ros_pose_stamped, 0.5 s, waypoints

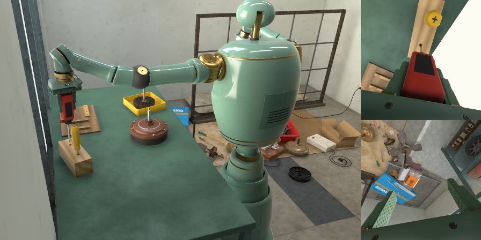R 602 -316 213, 27 21 -94, -56 83 2, 89. L 162 824 243, 2 4 -100, -16 99 4, 42. Base. Camera -1093 1008 842, 77 -43 -47, -47 -88 4
right_pose: {position: {x: 0.6017, y: -0.3159, z: 0.2131}, orientation: {x: -0.286, y: 0.943, z: 0.060, w: 0.161}}
right_gripper: {position: 0.0887}
left_pose: {position: {x: 0.1619, y: 0.8241, z: 0.2428}, orientation: {x: -0.079, y: 0.997, z: 0.021, w: 0.013}}
left_gripper: {position: 0.0419}
base: {forward: 0.0000, left: 0.0000, turn_left: 0.000}

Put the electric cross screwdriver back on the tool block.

right_pose: {position: {x: 0.6016, y: -0.3162, z: 0.2132}, orientation: {x: -0.286, y: 0.943, z: 0.060, w: 0.161}}
left_pose: {position: {x: 0.1594, y: 0.8214, z: 0.2160}, orientation: {x: -0.079, y: 0.997, z: 0.020, w: 0.015}}
left_gripper: {position: 0.0316}
